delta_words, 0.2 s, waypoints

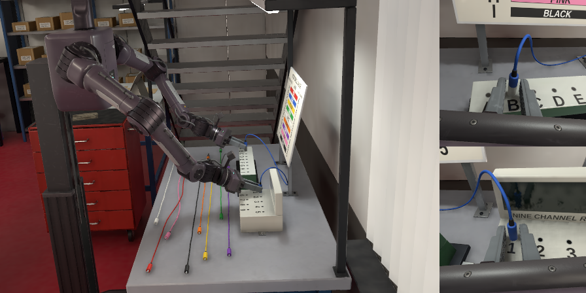R 105 700 1597, 90 42 15, 17 0 -99, 19. L 73 668 1994, 90 40 -17, -19 0 -98, 19. Base. Camera 1630, -2 32 95, 100 5 0

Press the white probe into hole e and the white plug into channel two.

R left 1 up 1 near 1 open 8 L left 1 away 1 open 8 B500500500
